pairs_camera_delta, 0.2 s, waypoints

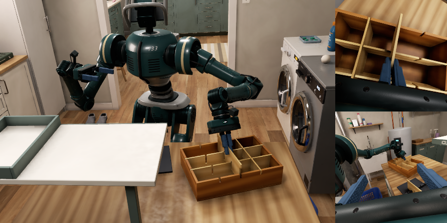R -278 -159 1392, 92 18 -34, -38 35 -85, 110. L 225 146 1175, 18 98 -12, -97 15 -17, 4. Base. Camera 1632, -7 -89 -44

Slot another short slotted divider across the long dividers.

L: position x=+1 y=+9 z=+4 grip=-4
